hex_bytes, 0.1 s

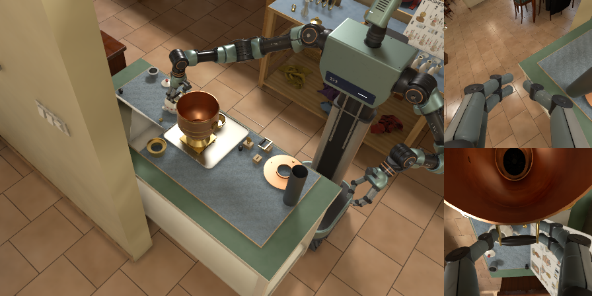R -161 1405 1381, -6 100 5, -66 0 -75, 62, tips 0 -39 145, 12 39 146, -12 40 146. L 531 1287 757, -66 65 -38, -30 24 92, 15, tips 0 17 146, 12 -16 147, -12 -15 147. Base. Camera 1664, 3 80 61, 100 -4 0

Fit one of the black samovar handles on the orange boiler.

80C80681E800800800A08800800800800800800800800800800800800800800800E12800800800800800800800800800800800800
